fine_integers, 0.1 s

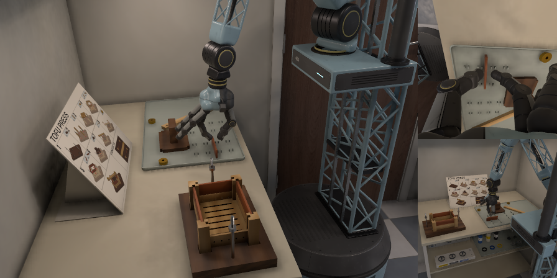R 557 173 89, 8 0 -100, 100 -4 8, 15, tips 0 -20 176, 30 125 157, 0 18 178, -30 124 157. Camera 752 1290 687, -13 -87 -48, -98 18 -4
55669,17333,8897,22250,21317,880,1474,0,-2012,17609,3035,12454,15691,0,1792,17821,-3034,12440,15732

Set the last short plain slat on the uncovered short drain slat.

55673,17446,8383,22252,21316,881,1451,0,-2040,17634,3034,12467,15678,0,1781,17825,-3034,12387,15762
